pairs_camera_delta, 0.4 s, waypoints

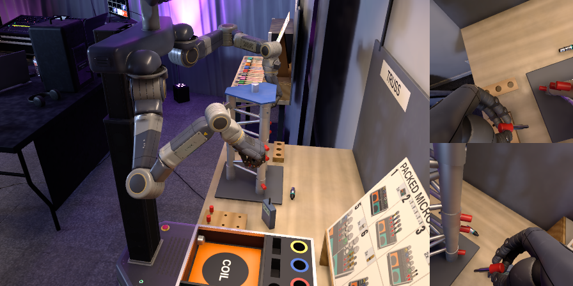R 117 67 1162, -2 71 71, 100 5 -1, 6, tips 15 37 124, 24 61 126, 7 56 125, -10 43 56, -22 42 51. L 210 -159 1513, -56 79 25, -82 -49 -29, 7, tips 15 -35 124, 24 -57 125, 6 -58 126, -10 -42 56, -22 -42 51. Base. Camera 861, -2 -87 -49

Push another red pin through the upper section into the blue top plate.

R: position x=+40 y=-61 z=-16 rotation rx=+23.2 ry=-7.3 rz=-9.2 grip=-6 thumb thumb_x=+1 thumb_y=+10 thumb_z=-3 index index_x=-2 index_y=-6 index_z=-2 middle middle_x=+0 middle_y=-4 middle_z=-2 ring ring_x=+0 ring_y=-1 ring_z=+0 little little_x=+1 little_y=-1 little_z=+1 | L: position x=+32 y=-38 z=-77 rotation rx=-22.1 ry=-4.4 rz=+12.3 grip=-7 thumb thumb_x=+1 thumb_y=-12 thumb_z=-4 index index_x=-1 index_y=+5 index_z=-1 middle middle_x=-1 middle_y=+5 middle_z=-2 ring ring_x=+0 ring_y=+1 ring_z=+0 little little_x=+0 little_y=+0 little_z=+0 | base forward=+0 left=+0 turn_left=+0.0
